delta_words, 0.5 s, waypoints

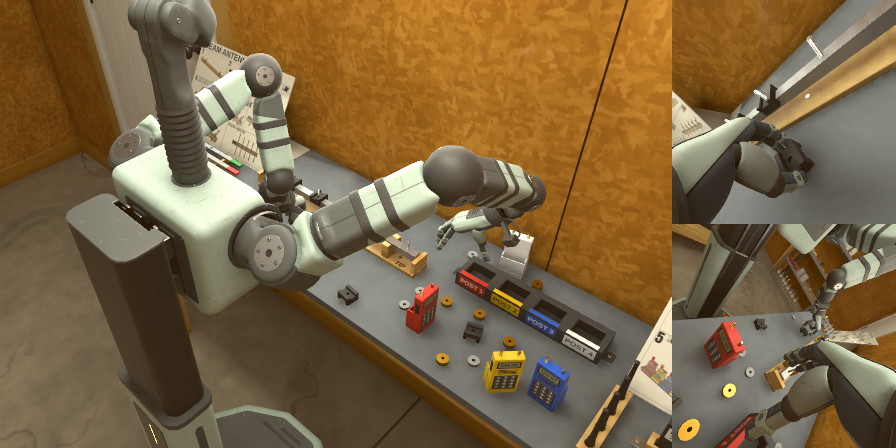R 253 859 916, 0 100 1, -91 0 41, 81, tips 13 -10 103, 18 89 104, 3 90 105, -11 90 102. L -120 1003 1179, -1 100 0, -29 0 -96, 31, tips 13 -18 104, 20 -61 105, 5 -61 105, -8 -34 52. Base. Camera 1031, -1 65 76, 100 2 0

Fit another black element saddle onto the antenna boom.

R right 0 L right 52 up 75 away 4 cw 10 close 15t500492499i500504500m500505499r500500497 B500500500
